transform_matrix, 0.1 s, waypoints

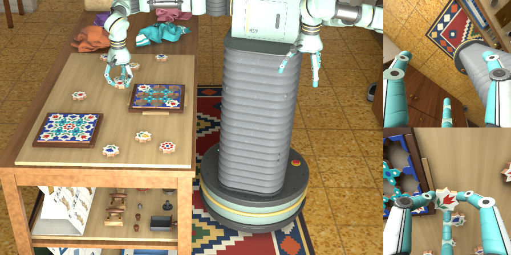R 401 -517 72, 0 0 -100, -39 -92 0, 44, tips 0 -33 147, 25 14 146, -25 14 146. L 425 190 224, 0 0 -100, 0 -100 0, 142, tips 0 82 147, 71 -41 147, -71 -41 147. Base. Camera 2071 231 1018, -81 -22 -54, -27 96 1
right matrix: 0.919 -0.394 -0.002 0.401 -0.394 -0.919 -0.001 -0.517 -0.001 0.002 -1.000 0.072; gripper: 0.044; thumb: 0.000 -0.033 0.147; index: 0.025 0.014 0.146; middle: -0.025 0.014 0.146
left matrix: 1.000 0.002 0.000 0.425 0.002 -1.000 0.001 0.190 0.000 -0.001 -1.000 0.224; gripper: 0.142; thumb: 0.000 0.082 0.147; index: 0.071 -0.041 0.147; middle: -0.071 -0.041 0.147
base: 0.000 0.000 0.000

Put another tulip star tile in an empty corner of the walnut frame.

right matrix: 0.974 -0.228 -0.003 0.450 -0.228 -0.974 0.000 -0.450 -0.003 0.001 -1.000 0.073; gripper: 0.030; thumb: 0.000 -0.025 0.144; index: 0.022 0.009 0.144; middle: -0.021 0.008 0.144
left matrix: 1.000 0.001 0.002 0.424 0.001 -1.000 0.000 0.190 0.002 0.000 -1.000 0.224
